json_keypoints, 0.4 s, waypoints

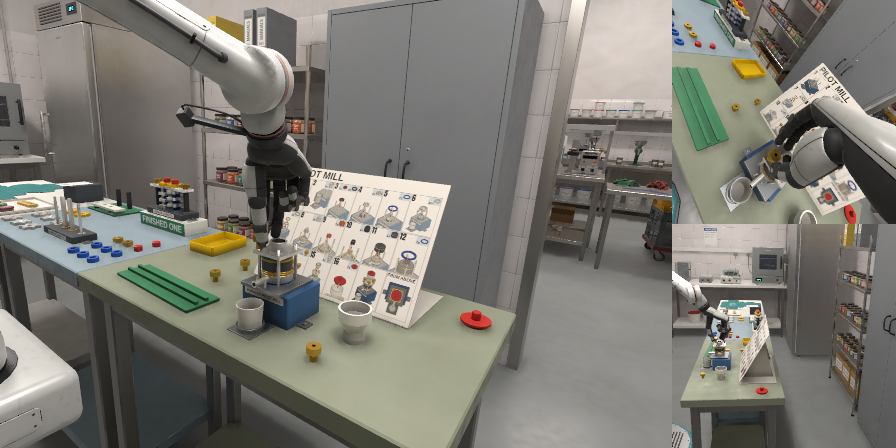R 510 -126 171, 0 0 -100, 86 51 0, 33, tips 21 39 177, 34 93 178, 9 94 178, -14 57 93, -30 56 84. Base. Camera 3 -630 371, 80 55 -25, 57 -82 5
{"arm": {"points": [509.6, -125.9, 291.2, 487.0, -139.3, 171.2, 532.3, -112.6, 171.2], "thumb": [20.8, 39.2, 177.2], "index": [34.0, 92.5, 177.6], "middle": [9.1, 93.6, 178.1], "ring": [-13.9, 57.2, 93.5], "little": [-29.9, 55.6, 84.4]}, "base": [0.0, 0.0, 0.000]}

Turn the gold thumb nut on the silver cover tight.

{"arm": {"points": [513.3, -100.2, 288.2, 491.8, -113.3, 168.2, 535.6, -87.5, 168.3], "thumb": [21.8, 41.3, 176.2], "ring": [-14.0, 57.1, 93.1], "little": [-29.9, 56.0, 84.3]}, "base": [-0.1, -0.1, 0.000]}
